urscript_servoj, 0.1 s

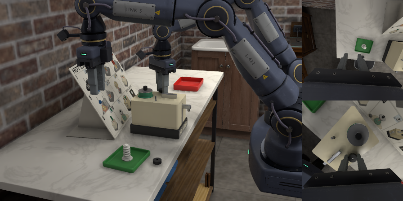R joints -36 42 -18 77 -7 70 -29, 515 -45 155, 0 0 -100, 80 -60 0, 25. L joints -11 40 -34 42 2 97 -15, 577 335 272, 0 0 -100, 0 -100 0, 30. Torso joints 511. Base. Camera 132 1123 555, 32 -88 -34, -94 -34 -3
servoj([-0.6214, 0.7269, -0.3140, 1.3438, -0.1305, 1.2237, -0.5009]) # right
rq_move(196) # right
servoj([-0.1859, 0.7038, -0.5968, 0.7328, 0.0334, 1.6931, -0.2680]) # left
rq_move(186) # left
set_torso([0.511])
set_base([0.000, 0.000, 0.0000])

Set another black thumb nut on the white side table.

servoj([-0.5467, 0.7123, -0.1895, 1.3426, -0.2140, 1.2356, -0.9416]) # right
rq_move(209) # right
servoj([-0.1864, 0.7034, -0.5970, 0.7340, 0.0331, 1.6924, -0.2679]) # left
set_base([0.000, 0.000, 0.0005])
